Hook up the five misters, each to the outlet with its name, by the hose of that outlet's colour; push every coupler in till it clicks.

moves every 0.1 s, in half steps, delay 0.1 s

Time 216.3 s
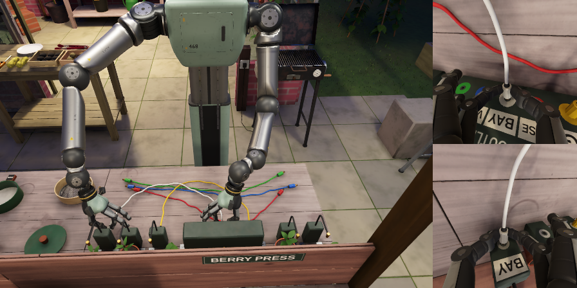C544 R393745391530591470595474514010t500484644i523577646m500511646r477580645e375629472 L503745395473590465596525489009t500517644i523423645m500491646r477422645e555680495

Rt500518492m500473485
Rt500520491m500470483r500498501
R503496495t500523488m500466478 L502498496
R502496492 L503498495
R504494484t500523488m500465478 L502496488
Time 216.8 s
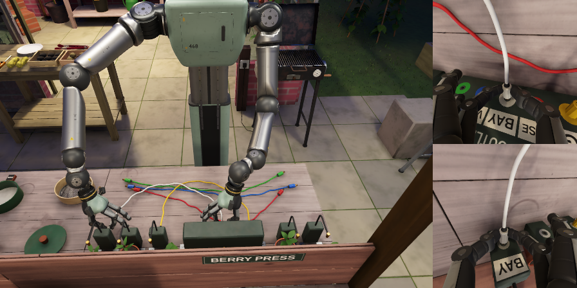C544 R393745391529591470595474514009t500484644i523577646m500511646r477578645e375629471 L503745395473590465596525489009t500517644i523423645m500491646r477422645e555679495

R507492470 L503494479
R509492464 L504494472
R511488460 L506494473
R510490462 L506494473
L503496474
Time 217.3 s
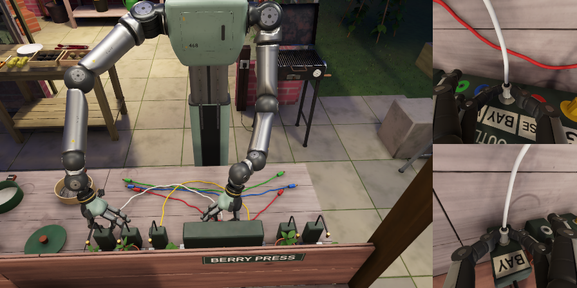C544 R394745388529591471596474513009t500485644i523577646m500511646r477578645e380630468 L503745393473590466596525489009t500517643i523423645m500491646r477422645e554678492

R510492469
L502498476
R511492467
L503496474
R510490465
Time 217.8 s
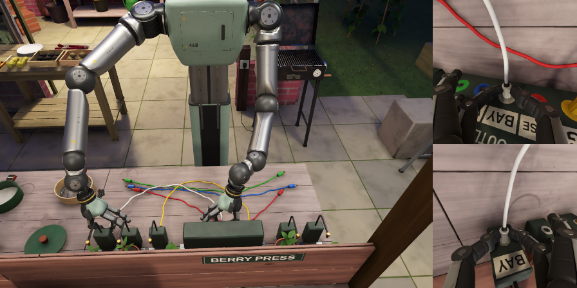C544 R394745388529591471596474513009t500485644i523577646m500511646r477578645e381631468 L503745392473590466596525489009t500517643i523423645m500491646r477422645e553677491

hold
hold
hold
R508494482 L503496490
R505496496e484490509 L503498499
R503498504e485490506 L503498504
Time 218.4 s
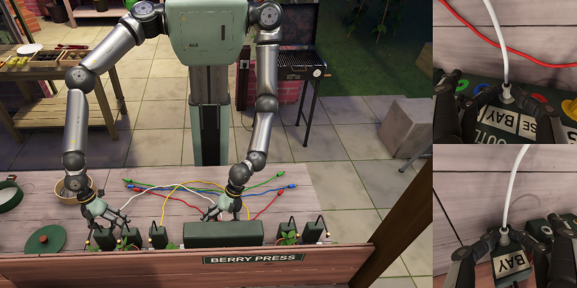C544 R393745389529591471596474513009t500485644i523577646m500511646r477578645e380630468 L503745392473590466596525489009t500517643i523423645m500491646r477422645e553677491

R503498506 L503498506
hold
hold
Rt500517492m500473485 Lt500484493m500527485
R503498504t500506498m500490496 Lt500494498m500510496
